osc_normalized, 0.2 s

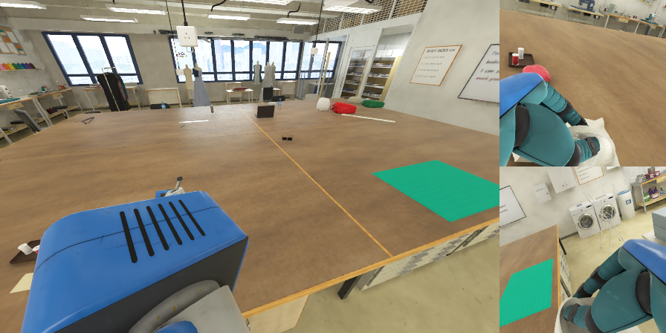R 650 -183 1536, 65 59 -48, 67 -74 0, 0, tips 17 40 124, 17 55 125, 6 45 63. L 140 934 1055, 35 74 -57, 91 -41 2, 0, tips 17 -42 122, 17 -57 124, 6 -45 62. Base. Head 55 32. Camera 104 77 1686, 48 69 -53, 82 -57 0

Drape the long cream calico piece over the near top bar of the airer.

[-0.002, 0.004, 0.120, 0.000, 0.000, 0.000, 1.00, 0.000, 0.000, 0.000, 0.000, 0.000, 0.000, 0.000, 0.000, 0.000, 0.001, 0.000, 0.122, 0.000, 0.000, 0.000, 1.00, 0.000, 0.000, 0.000, 0.000, 0.000, 0.000, 0.000, 0.000, 0.000, 0.000, 0.000, 0.000, 0.000, 0.000]
